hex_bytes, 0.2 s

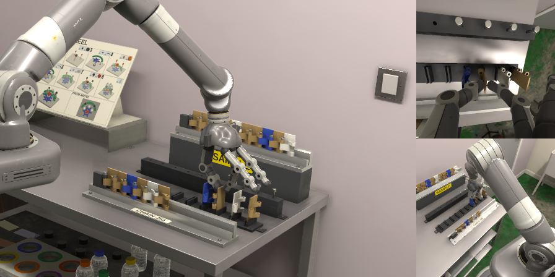R 91 678 1804, 13 99 -9, 81 -16 -56, 5, tips 0 -15 176, 30 124 157, 0 13 178, -30 124 157. Base. Camera 775, 2 29 96, 100 -8 0

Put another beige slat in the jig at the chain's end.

8017FC818800800800FFF8008358008008008008007D1801800800800800800800
